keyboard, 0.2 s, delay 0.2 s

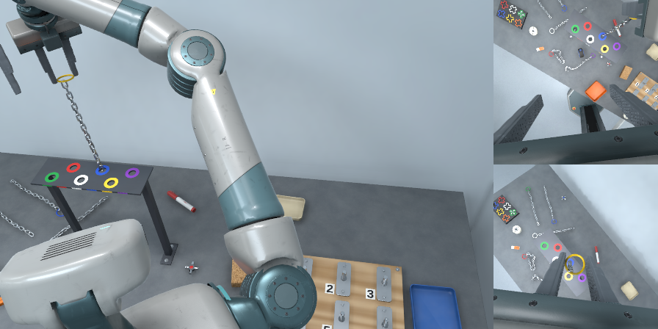R -469 547 882, -18 94 29, 85 0 53, 38. L -534 455 667, 0 100 0, 87 0 49, 128. Base. Camera 1199, -6 70 71, 100 8 0

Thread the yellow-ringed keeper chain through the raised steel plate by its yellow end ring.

R> d1 f36 i1 j1 x38
